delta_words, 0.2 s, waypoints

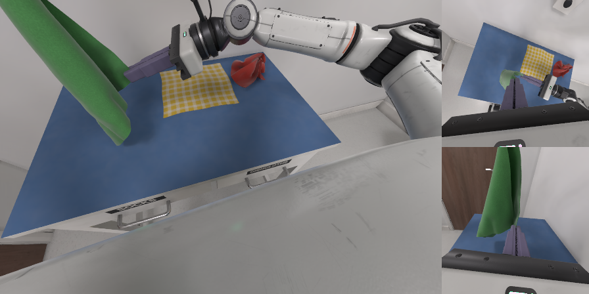R -205 206 328, -94 33 -11, -13 -3 99, 2. L -269 -2 260, 2 93 37, 73 -26 63, 2. Base. Head -19 58. Camera 1140, 0 85 53, 100 0 0

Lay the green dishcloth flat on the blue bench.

R up 4 near 4 tipaway 1 tipright 3 open 1 L left 15 down 4 near 6 cw 3 tipleft 3 open 2 B500500500
